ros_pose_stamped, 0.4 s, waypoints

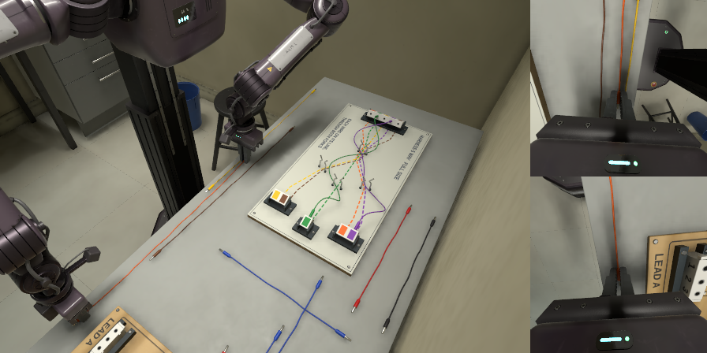R 229 -574 12, 0 0 -100, 100 -1 0, 6. L 232 20 14, -1 0 -100, -100 2 1, 6. Base. Camera 735 -578 772, -39 55 -74, 82 57 -1
right_pose: {position: {x: 0.2290, y: -0.5737, z: 0.0120}, orientation: {x: 0.711, y: 0.703, z: 0.000, w: 0.000}}
right_gripper: {position: 0.0060}
left_pose: {position: {x: 0.2318, y: 0.0204, z: 0.0137}, orientation: {x: 0.700, y: -0.714, z: -0.004, w: 0.003}}
left_gripper: {position: 0.0062}
base: {forward: 0.0000, left: 0.0000, turn_left: 0.000}

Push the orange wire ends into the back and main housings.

right_pose: {position: {x: 0.2302, y: -0.5715, z: 0.0228}, orientation: {x: 0.711, y: 0.704, z: -0.001, w: -0.001}}
right_gripper: {position: 0.0000}
left_pose: {position: {x: 0.2343, y: 0.0177, z: 0.0232}, orientation: {x: 0.701, y: -0.713, z: -0.001, w: -0.001}}
left_gripper: {position: 0.0000}
base: {forward: -0.0001, left: 0.0001, turn_left: 0.000}
